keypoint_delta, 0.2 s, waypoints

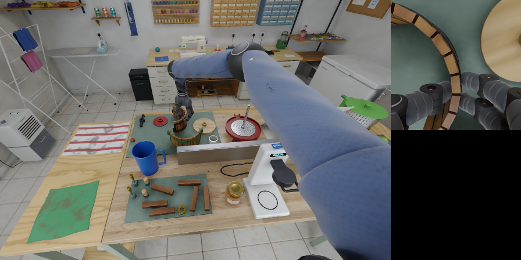R -75 705 865, 1 100 1, 92 0 -39, 4, tips 0 -13 176, 15 14 177, -15 12 177. Base. Head -9 43. Camera 814, 0 69 73, 100 0 0

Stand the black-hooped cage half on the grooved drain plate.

R500483500504500498496500502t500534479i500473486m500473486 B500500500
